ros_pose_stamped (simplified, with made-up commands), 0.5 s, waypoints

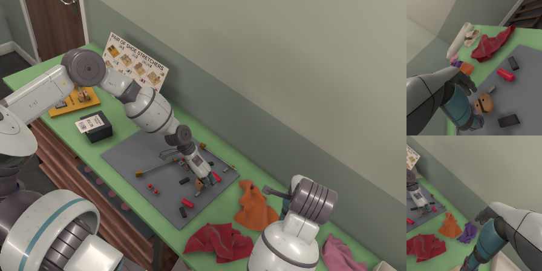R 466 -672 458, 0 0 -100, 100 0 0, 119, tips 21 -14 152, 30 130 154, 6 130 155. L 687 -324 75, 33 -8 -94, 27 96 1, 65, tips 21 -15 153, 33 -100 155, 9 -100 154. Base. Camera -151 -590 1303, 64 22 -74, 46 -88 13
right_pose: {position: {x: 0.4660, y: -0.6719, z: 0.4575}, orientation: {x: 0.707, y: 0.707, z: 0.000, w: 0.000}}
right_gripper: {position: 0.1190}
right_thumb: {thumb_x: 0.0213, thumb_y: -0.0136, thumb_z: 0.1519}
right_index: {index_x: 0.0300, index_y: 0.1296, index_z: 0.1536}
right_middle: {middle_x: 0.0057, middle_y: 0.1303, middle_z: 0.1545}
left_pose: {position: {x: 0.6868, y: -0.3236, z: 0.0749}, orientation: {x: 0.133, y: 0.976, z: -0.017, w: 0.169}}
left_gripper: {position: 0.0646}
left_thumb: {thumb_x: 0.0214, thumb_y: -0.0153, thumb_z: 0.1529}
left_index: {index_x: 0.0333, index_y: -0.1002, index_z: 0.1547}
left_middle: {middle_x: 0.0095, middle_y: -0.1004, middle_z: 0.1543}
base: {forward: 0.0000, left: 0.0000, turn_left: 0.000}

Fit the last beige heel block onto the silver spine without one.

right_pose: {position: {x: 0.4652, y: -0.6721, z: 0.4584}, orientation: {x: 0.707, y: 0.707, z: 0.001, w: 0.000}}
left_pose: {position: {x: 0.6859, y: -0.3242, z: 0.0429}, orientation: {x: 0.130, y: 0.976, z: -0.019, w: 0.174}}
left_gripper: {position: 0.0647}
left_thumb: {thumb_x: 0.0215, thumb_y: -0.0161, thumb_z: 0.1529}
left_index: {index_x: 0.0333, index_y: -0.0992, index_z: 0.1547}
left_middle: {middle_x: 0.0095, middle_y: -0.0995, middle_z: 0.1543}
base: {forward: -0.0002, left: -0.0001, turn_left: 0.000}
